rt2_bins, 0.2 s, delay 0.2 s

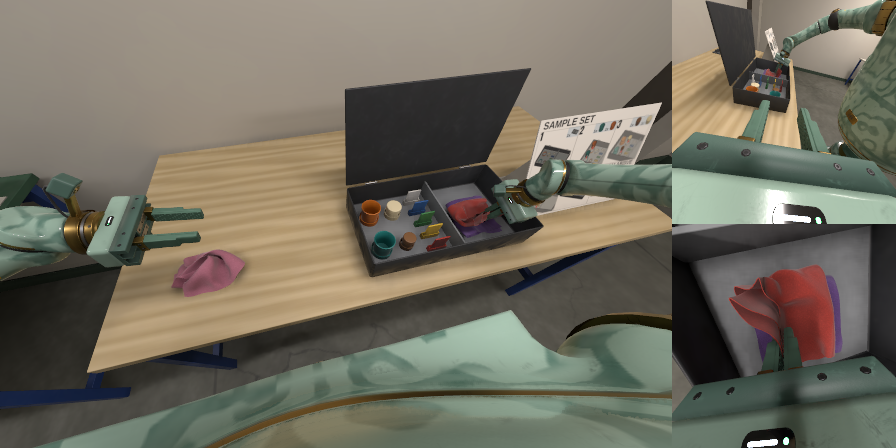R 416 -562 51, 24 16 -96, 97 -2 24, 3. L 397 171 282, -2 -98 -18, -100 2 0, 40. Base. Head -14 55. Camera 122 -17 604, 56 -14 -82, -24 -97 0

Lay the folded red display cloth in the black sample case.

0 128 128 128 128 128 128 255 128 128 128 128 128 128 162 128 128 128 128 128
